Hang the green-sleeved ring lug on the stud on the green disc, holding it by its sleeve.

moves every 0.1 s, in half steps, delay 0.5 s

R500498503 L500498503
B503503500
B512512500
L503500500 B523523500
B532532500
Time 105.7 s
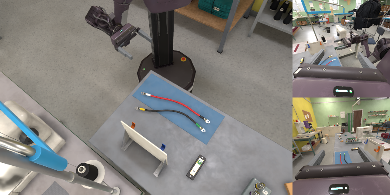C562 R480669400572507431431498427110e439726483 L527633445418529451452511587110e635666488

B537537500
R506500499 B538538499
B534534499
B526526500
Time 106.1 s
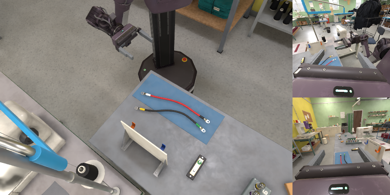C562 R482668399572506431431499427110e441726482 L529633443418529451452512587110e638666486

B516516500
hold
hold
hold
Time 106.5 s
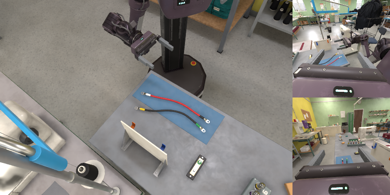C562 R504669385572508431431498427110e460726470 L551633429417529451452511587110e656666475

hold
R505500497
hold
hold
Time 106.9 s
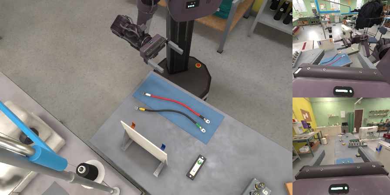C562 R511669382572507431431498427110e469726465 L558633426417529451453511587110e665665468

hold
hold
hold
R507510491505500504500e477494500
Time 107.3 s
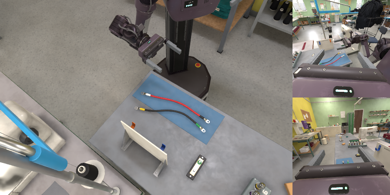C562 R510669382572507431431498427110e469726465 L557633426418529451453511587110e665666469

R517522478508502509500e454484500
R524534466515502514500e433474491
R532544456519502518487e416458475
R538552448522504520500e409444457
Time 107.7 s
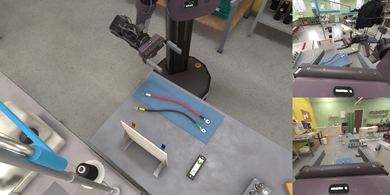C562 R510669382572507431431498427110e469726465 L557633426418529451453511587110e665666469

R542556444524504521474e419434434
R543558442523504523500e447434415
R542558444524504524474e466430407
R540558445524502524500e491434401
